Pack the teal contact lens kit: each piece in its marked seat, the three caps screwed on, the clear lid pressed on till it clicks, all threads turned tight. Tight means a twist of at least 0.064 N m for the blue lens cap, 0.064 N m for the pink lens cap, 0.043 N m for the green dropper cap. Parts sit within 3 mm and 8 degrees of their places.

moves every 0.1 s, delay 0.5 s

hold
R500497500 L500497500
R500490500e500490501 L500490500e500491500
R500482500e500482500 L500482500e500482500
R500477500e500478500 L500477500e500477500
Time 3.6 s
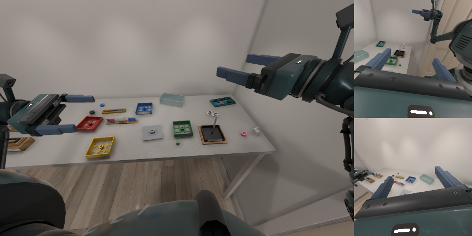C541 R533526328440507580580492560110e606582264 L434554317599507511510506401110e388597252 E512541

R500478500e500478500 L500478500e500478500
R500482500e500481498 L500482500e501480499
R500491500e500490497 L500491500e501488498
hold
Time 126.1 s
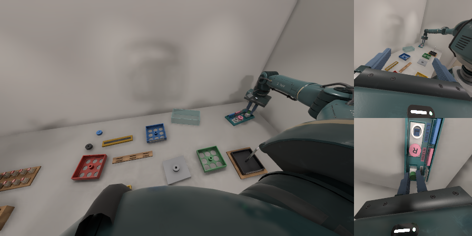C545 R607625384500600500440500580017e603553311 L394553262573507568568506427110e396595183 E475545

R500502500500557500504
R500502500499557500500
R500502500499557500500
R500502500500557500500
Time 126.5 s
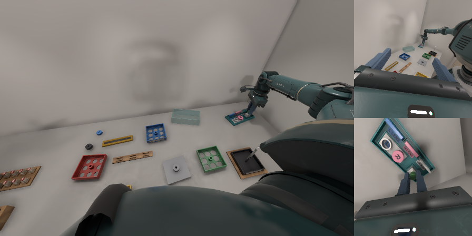C545 R607626384500600500519500598016e603553311 L394553262573507568568506427110e396595183 E475545

R500502500500557500500
R500502500500557501500
R500502500499557501500
R500502500499557500500
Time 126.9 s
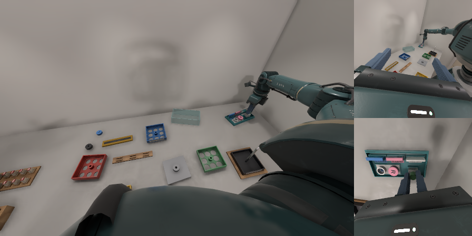C545 R607626384500600500585500553016e603553311 L394553262573507568568506427110e396595183 E475545

R499502500499557500500
R499502500500557500500
R499502500500557500500
R500502500500557501500e500497501
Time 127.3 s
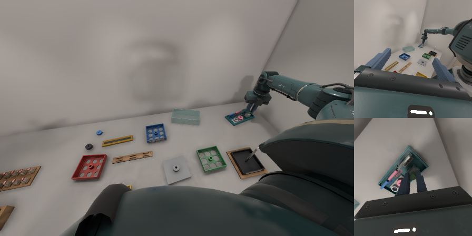C545 R607626384500600500596500473016e603553311 L394553262573507568568506427110e396595183 E475545

R500501500500557501500
R500501500500557500500
R499501500499557500500
R500501500500557501500
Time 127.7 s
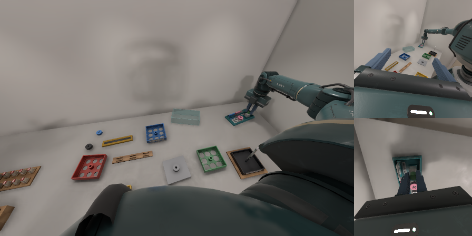C545 R607626384500600500545500411016e603553311 L394553262573507568568506427110e396595183 E475545

R500501500500557501500
R500501500500553500500
R500501501499534500500
R500501501500513500500
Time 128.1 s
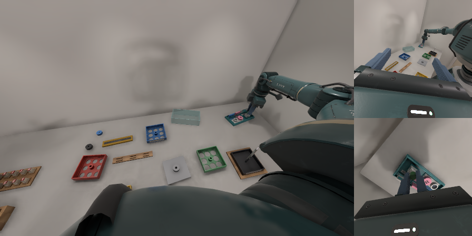C545 R607626384500600500465500406016e603553311 L394553262573507568568506427110e396595183 E475545

hold
hold
R500499500500477500510
R500497500500454500508
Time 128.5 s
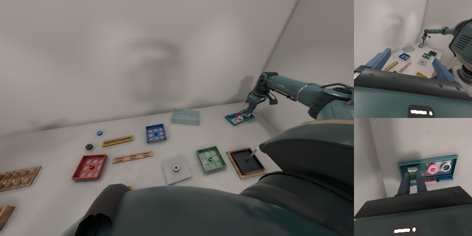C545 R607626384500600500410500457016e603553311 L394553262573507568568506427110e396595183 E475545

R500497500500444500500
R500498500500444500500
R500500500500443500500
R500500500501443500500
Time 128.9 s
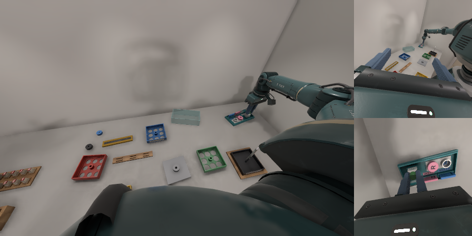C545 R607626384500600500409500459017e603553311 L394553262573507568568506427110e396595183 E475545

R500500500501443500500
R500500500500443500500
R500500500500443500500
R500500500500443500500
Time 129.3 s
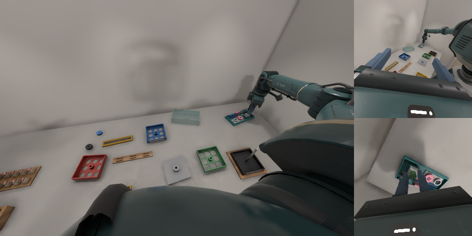C545 R607625384500600500466500406024e603553311 L394553262573507568568506427110e396595183 E475545

R500500500500443500500
R500501500500443500500
R500501500501443500500
R500500500501443500500
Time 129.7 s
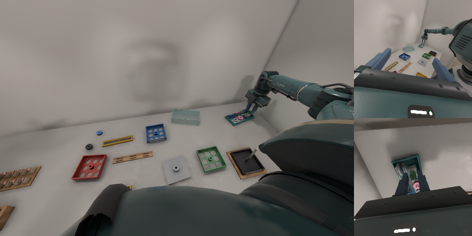C545 R607625384500600500547500411024e603553311 L394553262573507568568506427110e396595183 E475545

R500499500501443500500
R500500500500443500500e500496500
R500500500500443500500
R500499500500443500500
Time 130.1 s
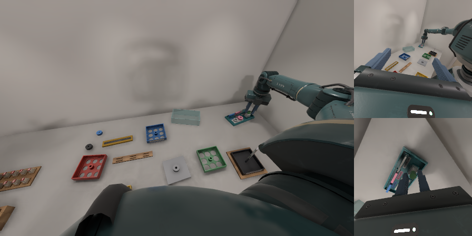C545 R607626384500600499597500474024e603553311 L394553262573507568568506427110e396595182 E475545

R501500500501443500500
R501501500501443500500
R500500500500443500500
R499500500500443500500
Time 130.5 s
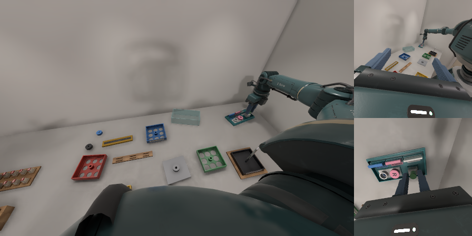C545 R606625384500600500584500554024e603552311 L394553262573507568568506427110e396595183 E475545

R500500500500443500500
R500500500501443500500
R500500500501443500500
R500500500500446500500
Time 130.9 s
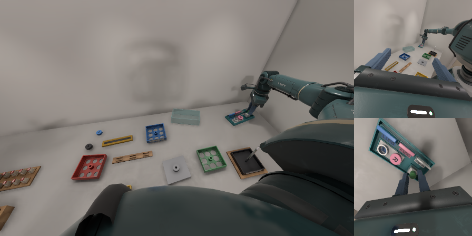C545 R607625384500600500517500598024e603552311 L394553262573507568568506427110e396595183 E475545

R500500500500466499500
R500500500500487500500
R500500500500498500500
hold
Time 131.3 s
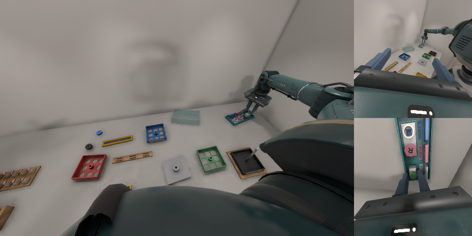C545 R607625384500600500439500579024e603552311 L394553262573507568568506427110e396595183 E475545

R500500500500504500486
R500501500500524500500
R500501500500546500500
R500502500500558500500
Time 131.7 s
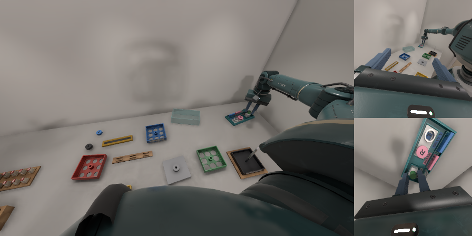C545 R607625384500600500413500548024e603553311 L394553262573507568568506427110e396595183 E475545

R500503500499560500500
R500503500499560500493
R500503500500560500500
R500503500500560500500
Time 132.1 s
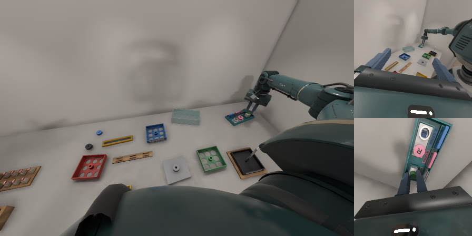C545 R607625384500600500426500567017e603553311 L394553262573507568568506427110e396595183 E475545

R500503500500560501500e500498500
R500503500499560501500
R500503500499560500500
R500503500499560500500
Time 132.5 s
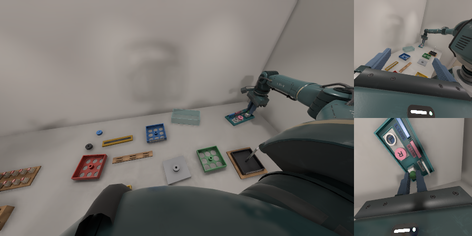C545 R607625384500600500503500600016e603553311 L394553262573507568568506427110e396595183 E475545

R500503500500560500500
R500503500500560500500
R500503500499560500500
R500503500499560501500
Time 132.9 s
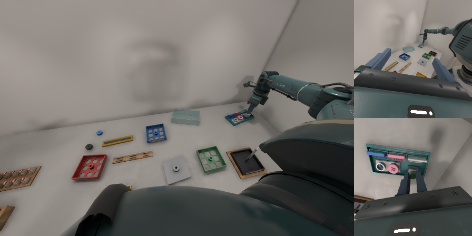C545 R607625384500600500579500562016e603553311 L394553262573507568568506427110e396595183 E475545

R500503500500561501500
R500503500500561500500
R500503500499560500500
R500503500499560500500
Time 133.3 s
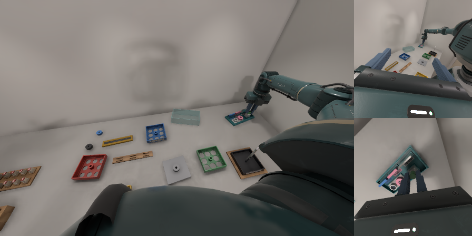C545 R607626384500600500598500480016e603553311 L394553262573507568568506427110e396595183 E475545

R500503500499560500500
R500503500500560500500e500497501
R500503500500558500500
R500502500500545501500
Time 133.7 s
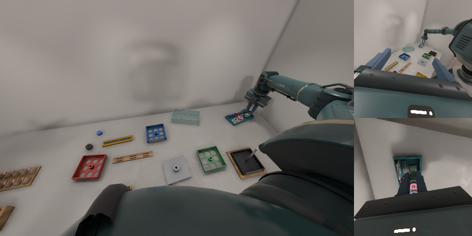C545 R607626384500600500547500412016e603553311 L394553262573507568568506427110e396595183 E475545

R500502500500530501500
R500502500500522500500
R500502500499520500500
R500502500499520500500
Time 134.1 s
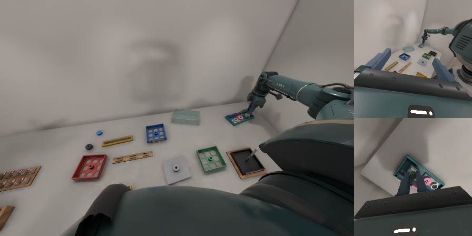C545 R607626384500600500464500407017e603553311 L394553262573507568568506427110e396595183 E475545

R500502500500519500500
R500502500500512500500
hold
hold
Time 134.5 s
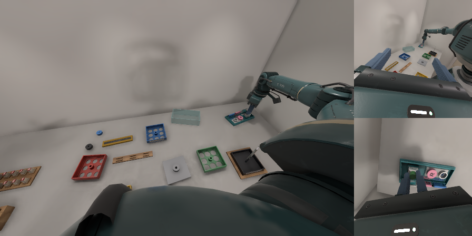C545 R607626384500600500428500431017e603553311 L394553262573507568568506427110e396595183 E475545

R500501500500500500510
R500500500500500500508
hold
hold
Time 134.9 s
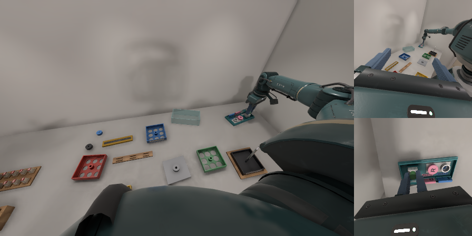C545 R607626384500600500415500448016e603553311 L394553262573507568568506427110e396595183 E475545

hold
hold
hold
R500489500
